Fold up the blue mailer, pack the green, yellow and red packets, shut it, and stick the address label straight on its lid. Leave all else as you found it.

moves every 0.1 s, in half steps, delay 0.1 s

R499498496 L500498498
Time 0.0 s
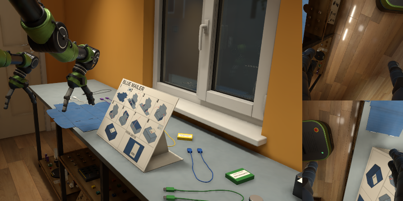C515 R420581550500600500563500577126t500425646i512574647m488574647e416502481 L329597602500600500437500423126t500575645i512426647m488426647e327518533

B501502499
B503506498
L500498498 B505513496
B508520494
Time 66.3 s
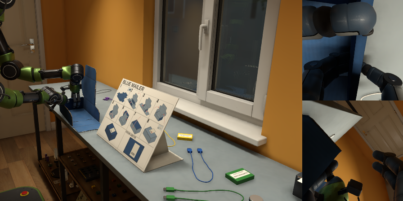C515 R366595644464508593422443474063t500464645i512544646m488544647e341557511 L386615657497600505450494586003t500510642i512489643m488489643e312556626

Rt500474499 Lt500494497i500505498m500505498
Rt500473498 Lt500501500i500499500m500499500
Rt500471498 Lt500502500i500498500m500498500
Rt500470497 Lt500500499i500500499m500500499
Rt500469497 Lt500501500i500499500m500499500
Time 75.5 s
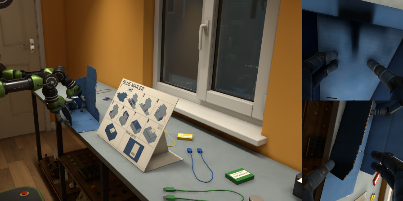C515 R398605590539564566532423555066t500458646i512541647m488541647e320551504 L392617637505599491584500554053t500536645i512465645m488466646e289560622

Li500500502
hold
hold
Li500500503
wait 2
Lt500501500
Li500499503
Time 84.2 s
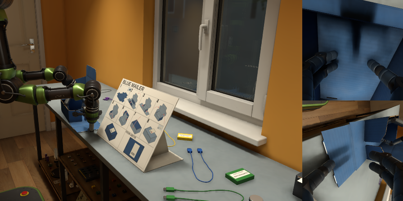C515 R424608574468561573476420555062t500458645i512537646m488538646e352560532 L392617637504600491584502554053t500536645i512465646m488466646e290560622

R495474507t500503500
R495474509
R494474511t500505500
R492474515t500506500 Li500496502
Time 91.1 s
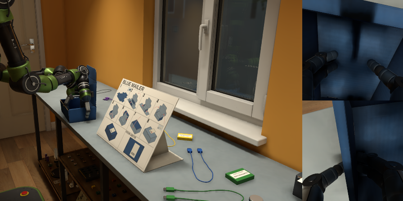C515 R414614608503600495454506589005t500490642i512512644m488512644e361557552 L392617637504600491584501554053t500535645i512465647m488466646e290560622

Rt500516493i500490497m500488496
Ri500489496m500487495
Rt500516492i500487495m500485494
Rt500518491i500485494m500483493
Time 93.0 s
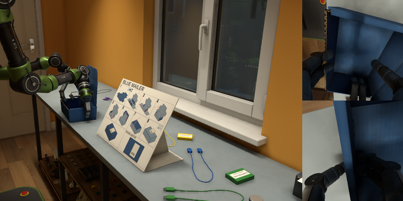C515 R415614608503600495454506589003t500492642i512512645m488512645e361557552 L387596635512595472579508561071t500544645i512456647m488457646e284560621

L480478459426472483500
L482484457426470483500
L484488455426470483500
L484492455426470483500
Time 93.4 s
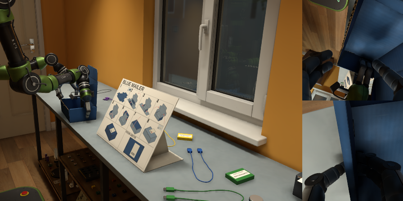C515 R415614608503600495454506589003t500492642i512512645m488512645e361557552 L384593628527575440571526566072t500545645i512456647m488456646e277559618

L487494452426470483500
L488494448426470483500
L490496442426470483500
L495498437428472483500
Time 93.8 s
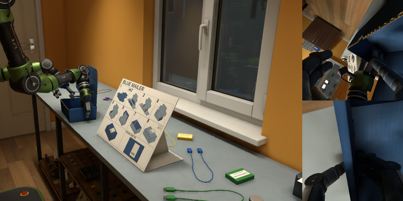C515 R415614608503600495454506589003t500491642i512512645m488512645e361557552 L383591619544544422564546562072t500545645i512456647m488456646e270558614

L509502427434474484500
L523506414444478486500
L543508399463484490500
L556510395
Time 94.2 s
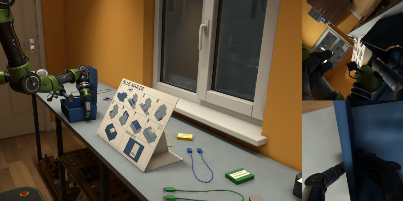C515 R415614608503600495454506589003t500491642i512512645m488512645e361557552 L386591607557514419561560553072t500545645i512456647m488456646e264557614

R498502498 L547514418492496497500
R498504498 L529518452
L509528481
R498506498 L500532498
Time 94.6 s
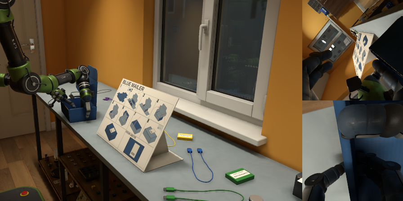C515 R415614608503600495454506589003t500491643i512511644m488512645e361557552 L392593597558510419561561552071t500544645i512456647m488456646e266557619

R498506498 L498540502
R498508498 L494546501t500505500
L492544499t500508501
Lt500512501
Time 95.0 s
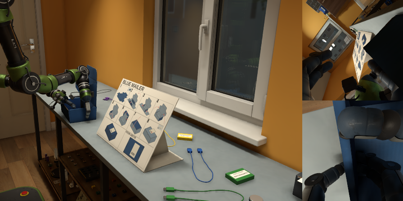C515 R415614608503600495454506589003t500492642i512512645m488512645e362556552 L393596599560508420562558553062t500535644i512456647m488456646e268558619

Lt500516501
Rt500524486i500480490 Lt500519501
Rt500522487i500481491m500478489 Lt500522500
Rt500520489i500483492m500480490 Lt500524500
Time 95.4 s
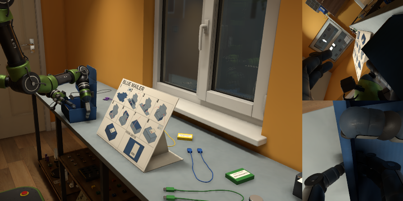C515 R415615608504600495454506589003t500492642i512512645m488512645e362557552 L393596599560508420563557553061t500534645i512456647m488456646e268558619

Rt500515493i500487494m500484493 Lt500526500
Rt500510496i500491497m500489496 Lt500528499
Rt500504499i500497499m500496499 Lt500530498
Rt500500499i500501500m500501500 Lt500531498
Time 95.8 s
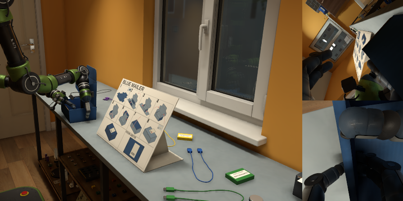C515 R415614608504600495454506589005t500491643i512512645m488513645e362557552 L393596599560508420563557553063t500536645i512456647m488456646e268558618

Rt500498500i500502500m500502500 Lt500533497
Rt500498500i500503500m500503500 Lt500535497
Lt500536496
Rt500499500i500501500 Lt500537495
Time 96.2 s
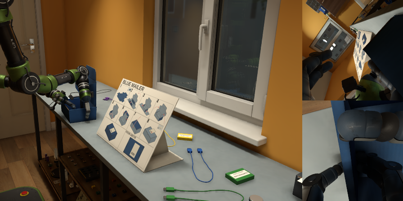C515 R414615608504600495454506589010t500488643i512515645m488515646e361557552 L392595598560507420563557553065t500538646i512456647m488456646e267558618

Lt500538494
Rt500496500i500502500m500503500 Lt500539494
Rt500493501i500505500m500504500 L494536497t500539493
Rt500492502i500505501m500505501
Rt500494502i500504501
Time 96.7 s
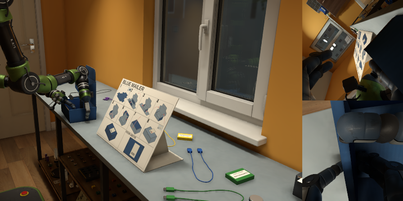C515 R414615608504600495454506589020t500482644i512519646m488519646e361557552 L392595598560507420564556552066t500539645i512456647m488456646e267558618

Rt500496502i500503501
hold
Rt500498500m500501500
Rt500499500
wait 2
R499464494509490495500t500496500i500505500m500505500
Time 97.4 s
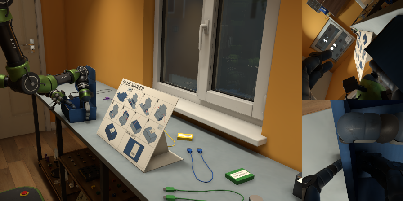C515 R414615608504600495454506589027t500477645i512521646m488521647e361557552 L392595598559507420564557552067t500540645i512456647m488456646e267558618

R496424487520484491500t500487500i500513500m500513500
R497394479535484497500
R503390468545490509500 Lt500539494
R510404461553498524500m500505500
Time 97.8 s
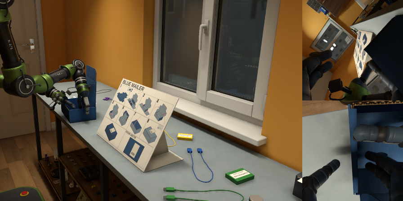C515 R413602605505599510448494585050t500466645i512533647m488533647e357559543 L392595598559507420564557552066t500539645i512456647m488456646e267558618

R516422460558504533500m500503500
R520438461559506541500
R522450461558506543500 Lt500536495i500503500m500502500
R522458463558504545500m500499500 L494532499
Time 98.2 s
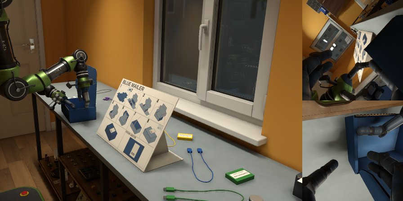C515 R415590600487591540454459579053t500464645i512534646m488536647e355559536 L392595598560507420564557552066t500539645i512456647m488456646e267558618

R522464463560504545500 L496522497t500519499i500504500m500504500
R522468463562502544500 L497484493t500510500i500503500
R521470465561502539500 L499450492
R516478474547500527500 L499442492t500510500
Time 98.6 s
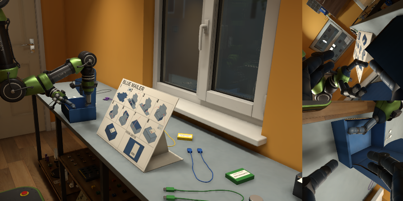C515 R418585595468568566469427561053t500464645i512534646m488535647e355560534 L392594598559510420562559552068t500545645i512459647m488459646e266558618

Lt500502500
R499492492511500506500 Lt500495500
Lt500493500
Lt500494500
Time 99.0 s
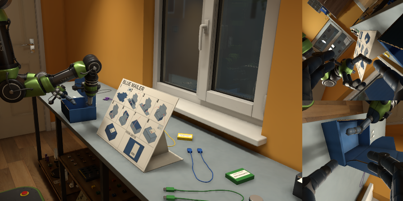C515 R419582593464557573474418552053t500464645i512534646m488535647e356560534 L392588597558511419561560552068t500544645i512460647m488460646e265557618

hold
hold
Lt500499500
L496498497
R496500497 L495498495
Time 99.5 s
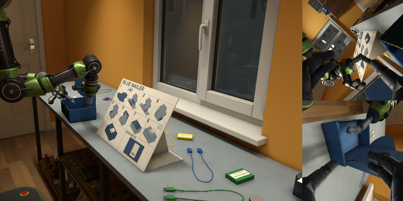C515 R419582593464557573475418552053t500464645i512534646m488535647e356559534 L392588597558511419561561552064t500541645i512460647m488460646e265557618

hold
hold
hold
R498500498499500496500
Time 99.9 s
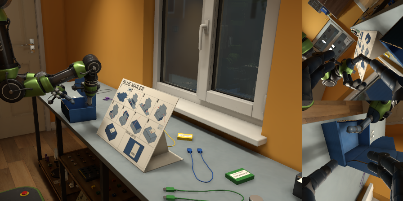C515 R419582593464558573475418552053t500464645i512534646m488535647e356559533 L392588597558511419561560552064t500541645i512460647m488460646e265557618

R499490482487494478500
R497478463474490456500
R498468447463484438500
R497464441458484429500
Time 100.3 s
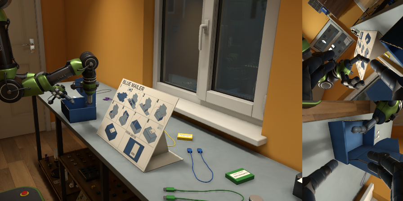C515 R419581588472570566459430558053t500464645i512534646m488535647e352560532 L392588597558511419561561552064t500541645i512460647m488460646e265557618

R497464439456482427500
R497464439456482427500
R497464439456482427500
R497466439456482427500
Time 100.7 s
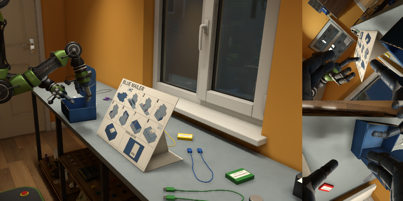C515 R419575577503590543430471565053t500464645i512534646m488535647e341559527 L392588597558510419561561552064t500541645i512460647m488460646e265557618

R497466437456482427500
R497468439458484429500
R499474455469488447500
hold
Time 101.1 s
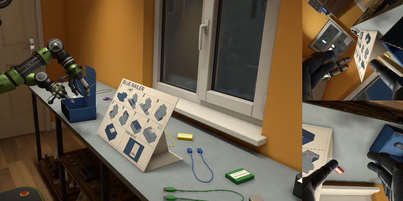C515 R420571569530592526421508561053t500464645i512534646m488535647e329556514 L392588597558510419561560552064t500541645i512460647m488460646e265557618

hold
hold
hold
hold
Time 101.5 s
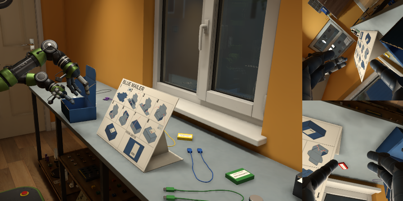C515 R420570568535591524421514560053t500464645i512534646m488535647e328555512 L392588597558510419561560552064t500541645i512460647m488460646e265557618

hold
B500496500
B500489501
B499480503
B499472504
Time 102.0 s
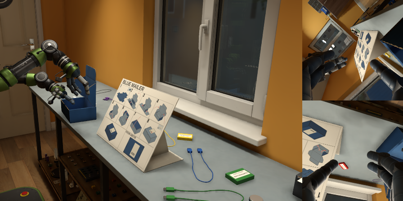C515 R421570566535591524421514560053t500464645i512534646m488535647e330555509 L393588595558510419561560552064t500541645i512460647m488460646e267557615

B499463505
B499456506
B499450507
B499445507
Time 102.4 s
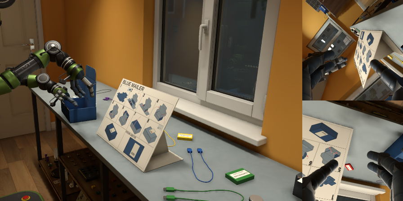C515 R430570554534591525420514559053t500464645i512534646m488535647e340555495 L401588583560510420560560553064t500541645i512460647m488460646e276557600

B499439508
B498435508
L501500496 B498431509
B499429509
